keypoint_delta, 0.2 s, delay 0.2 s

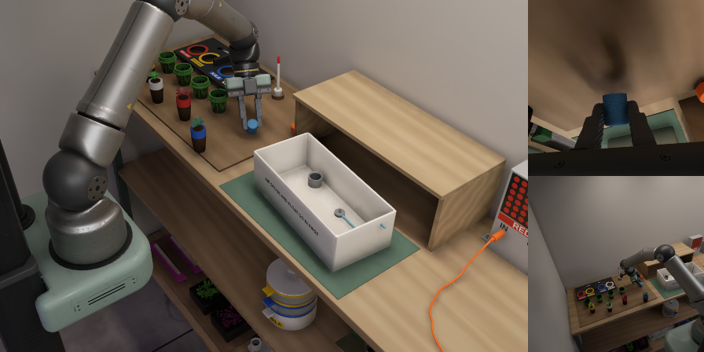R -28 875 1287, 10 87 -48, 98 0 21, 27. Base. Camera 921, 0 63 78, 100 0 0

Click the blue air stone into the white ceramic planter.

R494523513531456449479456436 B500500500
